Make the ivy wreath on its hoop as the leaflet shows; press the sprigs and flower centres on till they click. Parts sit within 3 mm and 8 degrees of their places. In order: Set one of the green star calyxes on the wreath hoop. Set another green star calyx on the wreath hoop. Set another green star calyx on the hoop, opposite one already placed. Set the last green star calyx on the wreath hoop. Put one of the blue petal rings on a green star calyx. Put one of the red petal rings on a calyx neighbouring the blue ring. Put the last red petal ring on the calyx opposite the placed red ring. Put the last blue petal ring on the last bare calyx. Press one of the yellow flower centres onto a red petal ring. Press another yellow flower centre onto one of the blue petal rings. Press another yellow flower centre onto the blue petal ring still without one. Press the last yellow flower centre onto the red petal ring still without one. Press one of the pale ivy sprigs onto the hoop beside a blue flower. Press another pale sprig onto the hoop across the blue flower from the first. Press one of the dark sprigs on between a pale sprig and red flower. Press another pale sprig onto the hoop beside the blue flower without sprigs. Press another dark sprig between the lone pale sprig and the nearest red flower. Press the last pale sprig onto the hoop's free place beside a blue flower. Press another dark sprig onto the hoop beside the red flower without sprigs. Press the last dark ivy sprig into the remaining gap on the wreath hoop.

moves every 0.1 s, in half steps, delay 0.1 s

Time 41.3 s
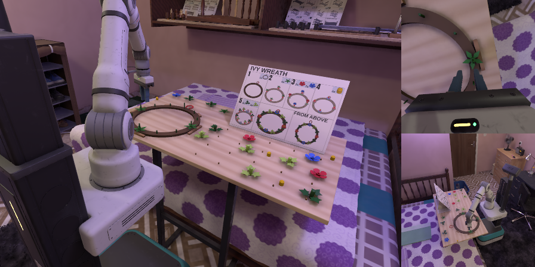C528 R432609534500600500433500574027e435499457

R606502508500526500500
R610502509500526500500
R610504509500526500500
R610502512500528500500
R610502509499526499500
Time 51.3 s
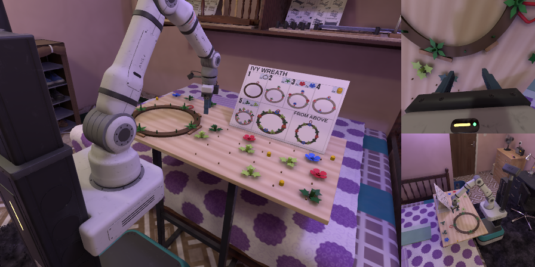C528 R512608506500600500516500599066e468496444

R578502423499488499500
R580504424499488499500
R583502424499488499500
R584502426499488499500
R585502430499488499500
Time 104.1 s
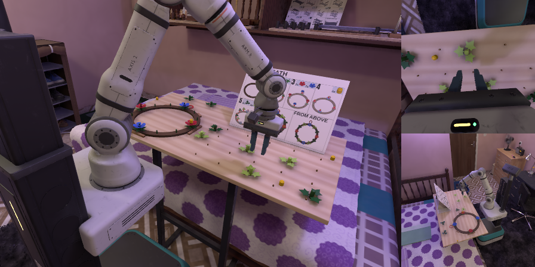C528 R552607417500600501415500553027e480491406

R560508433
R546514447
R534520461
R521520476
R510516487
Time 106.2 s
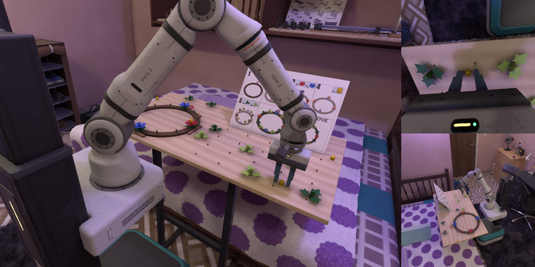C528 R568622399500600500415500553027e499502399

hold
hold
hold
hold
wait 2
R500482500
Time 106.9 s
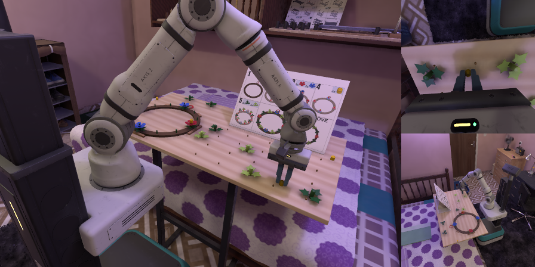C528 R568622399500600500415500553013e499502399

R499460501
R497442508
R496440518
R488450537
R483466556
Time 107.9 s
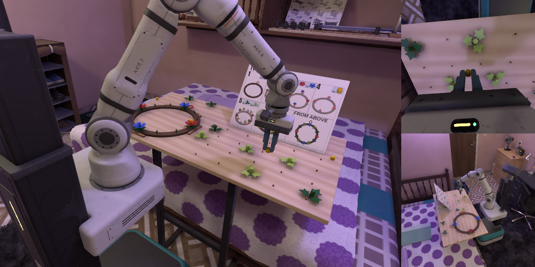C528 R559606424500600499415501553013e485494408

R444502594
R440502590
R434502587
R430502583
R427502580
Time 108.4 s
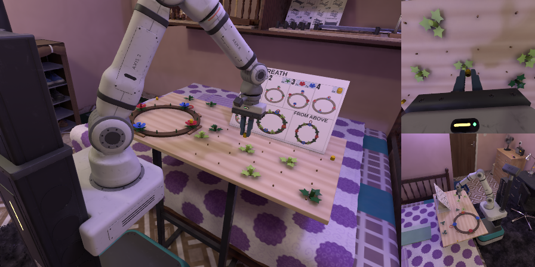C528 R542606449501600499415501553013e477491417

R423502576
R416504571
R413502566
R412502561
R406502556
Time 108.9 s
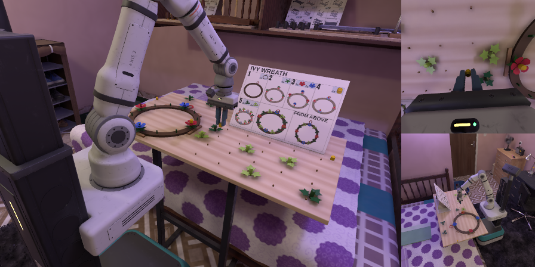C528 R520606469501600499415501553013e466488423

R403502550
R401502544
R398504539
R396504532
R394502526
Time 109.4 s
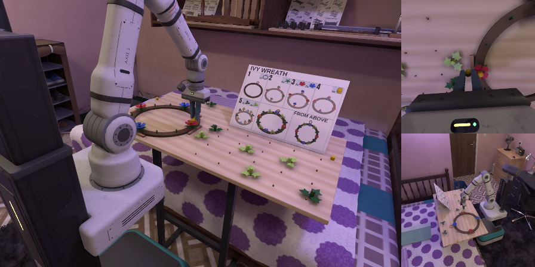C528 R493606481501600499415501553013e455486425

R392502519
R391502512
R391502503
R393502496
R394504489
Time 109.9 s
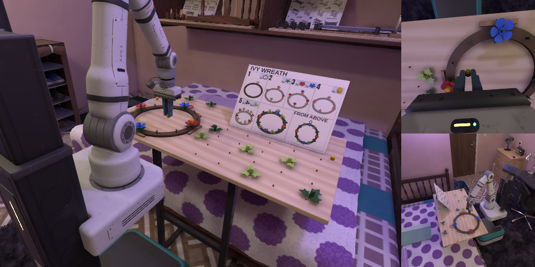C528 R463606484501600499415501553013e444484421

R398504482
R411504478
R425506478
R446510483
R466512488
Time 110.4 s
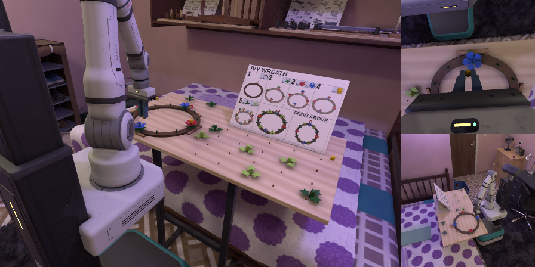C528 R439606479501600500415501553013e438482415

R482510493
R492508497
hold
hold
hold
R500512500
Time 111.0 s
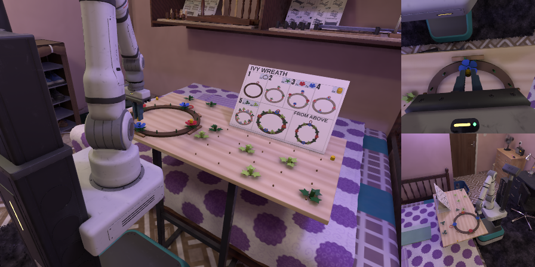C528 R436608478500600499415501553013e437482415

R500518500
R500520503
R500520500
R500520500
R500518500
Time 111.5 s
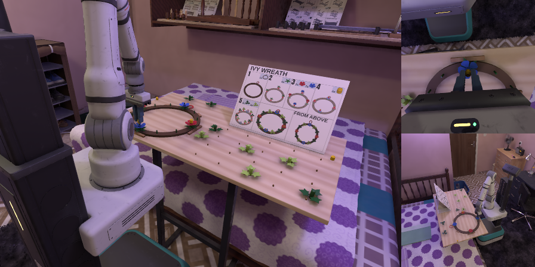C528 R436612478500600499415501553013e437483419

R500518500
R500518500
R500512500
R500506500
R500504500
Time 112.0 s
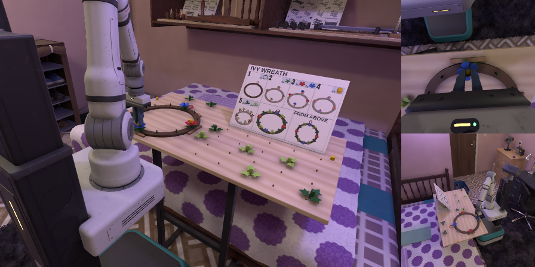C528 R436613478501600500415501553013e437483420

hold
hold
R500504500500500500515
hold
hold
hold
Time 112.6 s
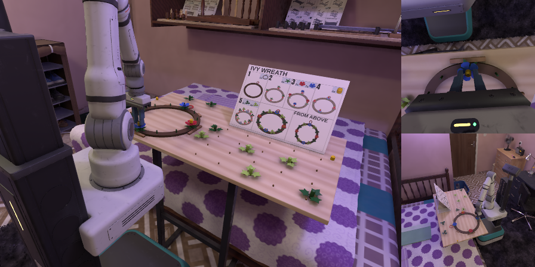C528 R436614478500600500415501553027e437483420

R500490500
R500468500
R504456499
R511460497
R528474495
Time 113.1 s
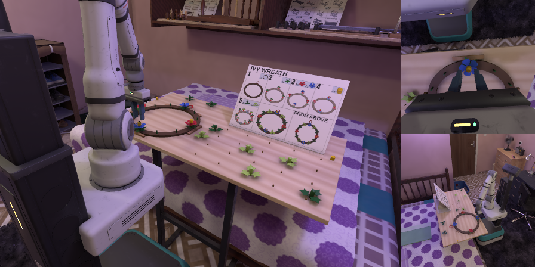C528 R437606478500600500415500553028e437482414

R548490492501500499500
R571500486
R589504482501500499500
R601506480503500497500
R606506477
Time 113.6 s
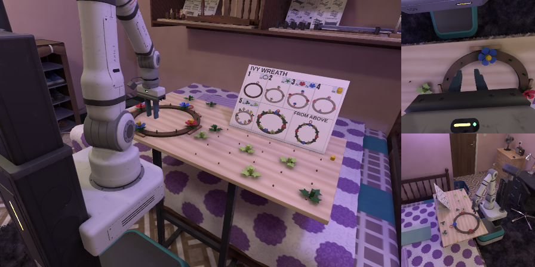C528 R454604474501600501415500553028e439481409

R609506477503500497500
R612506477
R612506477
R613504478501500496500
R613504478
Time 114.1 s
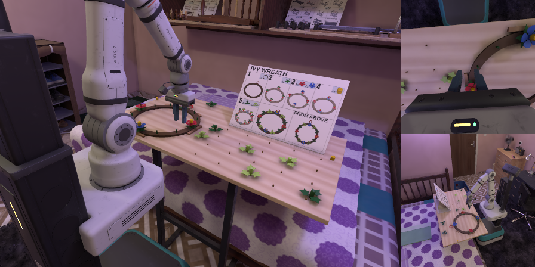C528 R484605468501600503415499553028e444482411

R612504477501500496500
R610506478
R610506478
R613504478501500496500
R613504478
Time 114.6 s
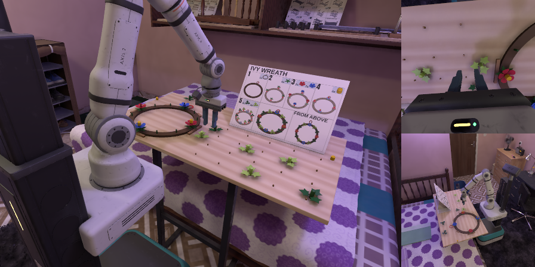C528 R514605462503600505415500553028e457484416

R612504477
R612506477501500499500
R613506478503500497500
R612504480
R610504478501500496500
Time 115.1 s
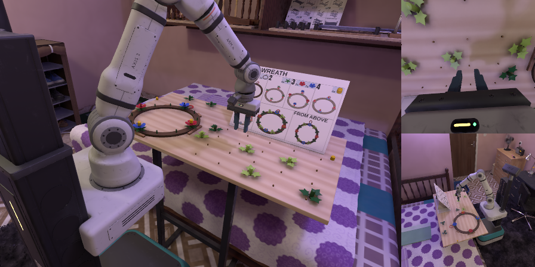C528 R544606456504600507415500553028e474490419

R612504477
R612504477501500499500
R610504478501500499500
R610504478503500497500
R609504477
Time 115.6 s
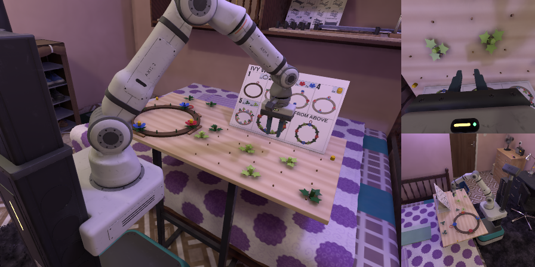C528 R575606450505599509415500553028e493500419

R609506477503500497500
R610506478
R610504478
R610504478501500496500
R605504478
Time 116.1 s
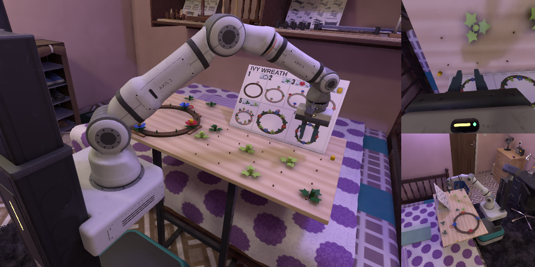C528 R605607444506599510415500553028e513518418

R598504480503500497500
R585508484
R564516488503502497500
R541520493
R523518495
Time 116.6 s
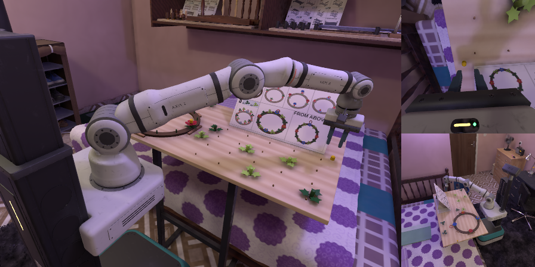C528 R627609439508599513415500553028e530546416

R511514497
R503510500
hold
hold
hold
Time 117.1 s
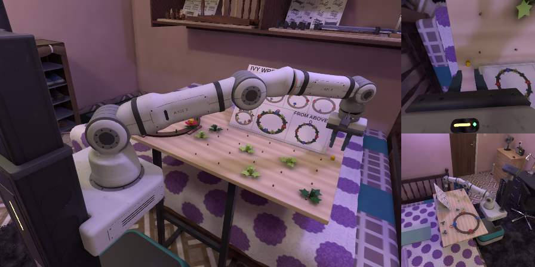C528 R629612439508599513415500553028e532554416

R499520499
R499538499
R499548499
R500546500
R500534500
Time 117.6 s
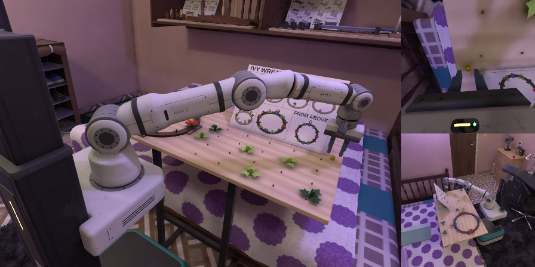C528 R629619439508599513415500553028e532554416

R497520500
R497508500
R500504500
hold
R500502500500500500478
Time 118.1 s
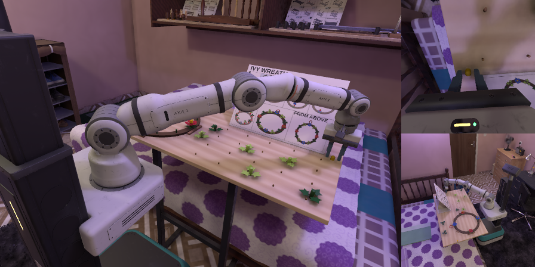C528 R629623439508599513415500553028e533555416

hold
hold
hold
hold
hold
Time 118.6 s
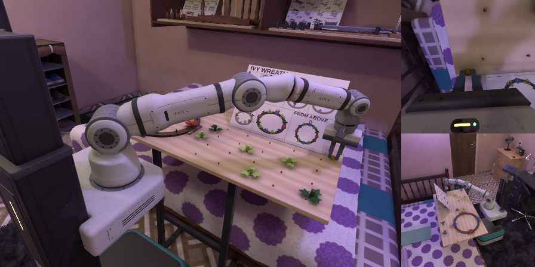C528 R629623439508599513415500553014e533555416

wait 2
R499482499
R497458500
R491440503
R484436510
R469446522
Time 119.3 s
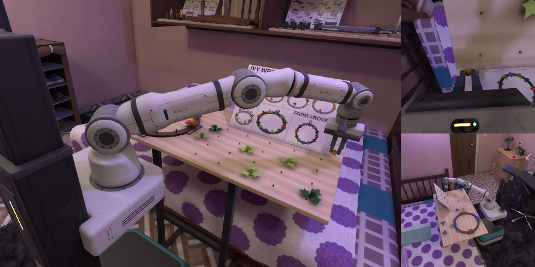C528 R628615439508599513415500553013e532551416

R452464534
R433482546
R422496554
R417502559
R415502562
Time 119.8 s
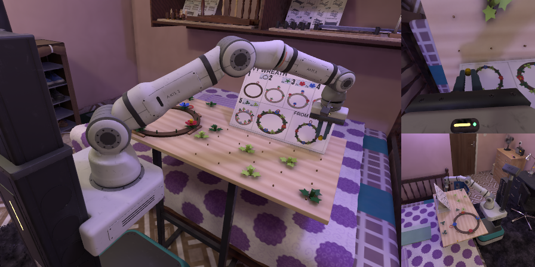C528 R614606449509599513416501554013e520529420

R413502563
R412502561
R412502561
R413502563501498501500
R413502563
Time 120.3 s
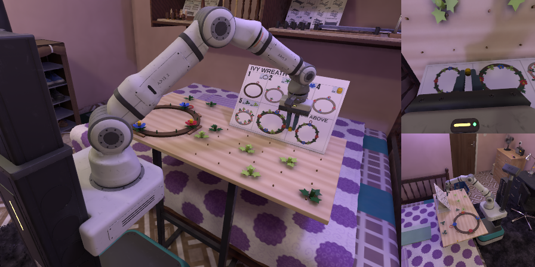C528 R591606466509599513416501554013e505513427

R412502561
R412502561
R415502562
R415502562
R413502563
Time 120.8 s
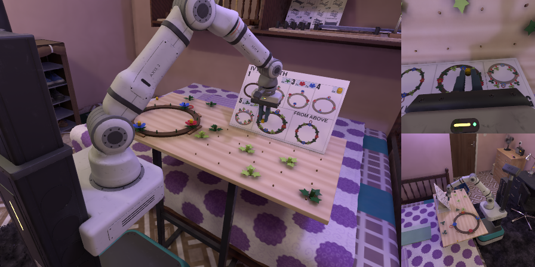C528 R567606483509599513415500553013e492504433

R412502561
R413502563
R413502563
R413502563
R413502560
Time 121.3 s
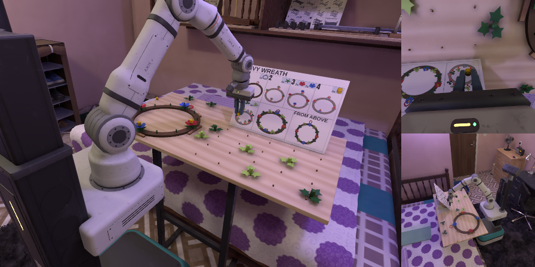C528 R543606500509599513415500553013e480499439

R413502560
R413502563
R413502563
R413502563
R413502563
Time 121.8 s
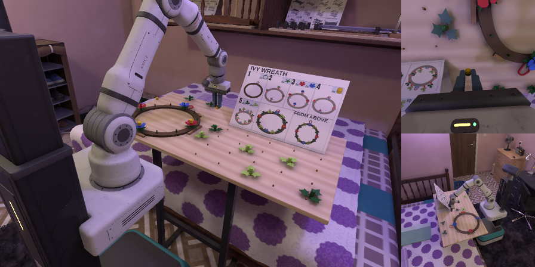C528 R519606517509599513415500553013e469498445

R413502563
R415502562
R416502560
R419502557
R427504552
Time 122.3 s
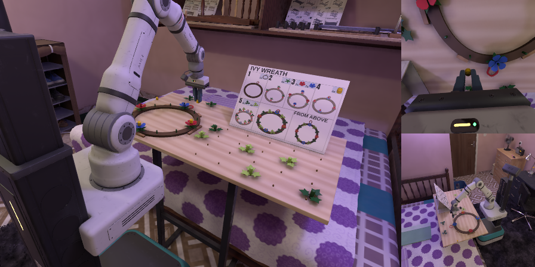C528 R496606534509599513415500553013e460499453

R439508543
R456510532
R470512521
R484510513
R493508504
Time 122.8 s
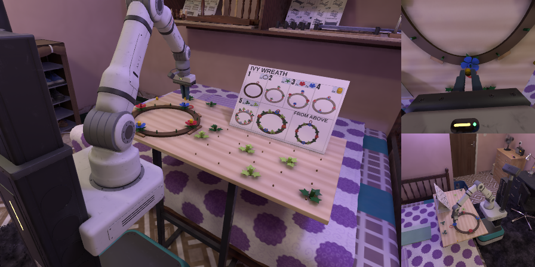C528 R481608544508599513415500553013e454503460

R499506501
hold
R500504500
hold
hold
hold
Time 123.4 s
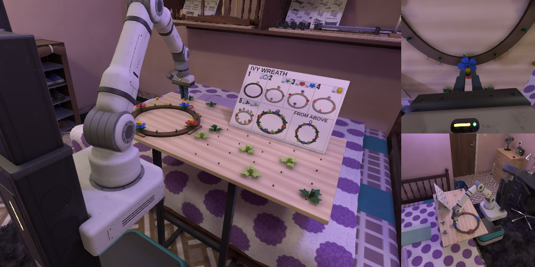C528 R480609545508599513415500553013e454503461

R501510499
R501518499
R500522500
R500520500
R500518500
R500518500
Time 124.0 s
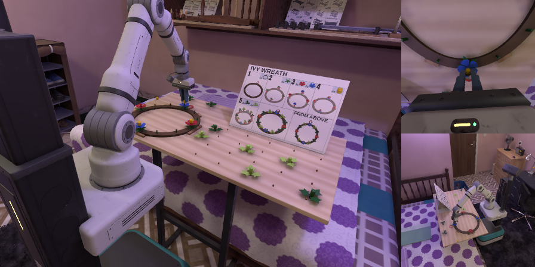C528 R480612545508599513415500553013e455504462

R500518500
R500522500
R500514500
R500508500
R500506500
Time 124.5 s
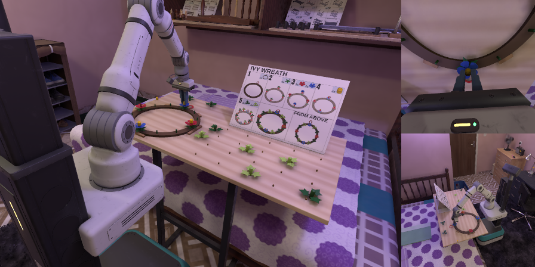C528 R480614545508599514415500553013e455505463

hold
hold
R500502500
hold
hold
hold
R500502500500500500514
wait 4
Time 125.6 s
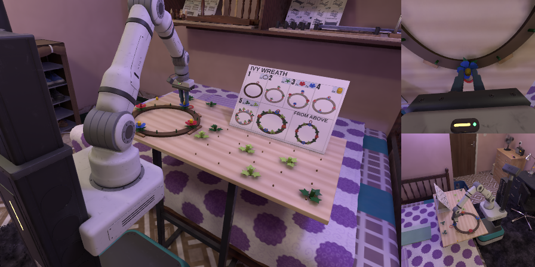C528 R480614545508599513415500553024e455505462

hold
R500494500
R500476500
R497460500
R493458504
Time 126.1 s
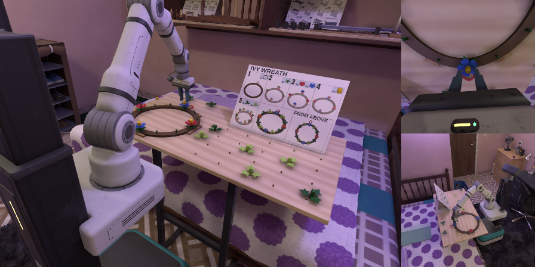C528 R480610545508599513415500553027e454504462

R482470513497500500500
R469490525494500503500
R453502538494500503500
R439508549494500503500
R429508556496500504500
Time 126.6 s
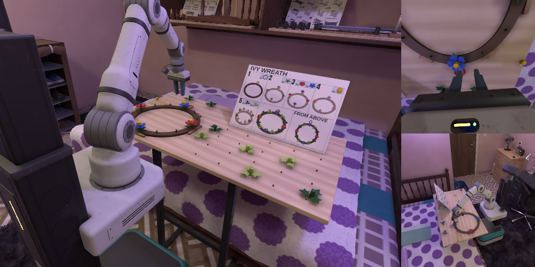C528 R472605552507599510415501553027e451505463

R425510560496500504500
R423510562496500504500
R422508563496500504500
R425508563494500503500
R429508559
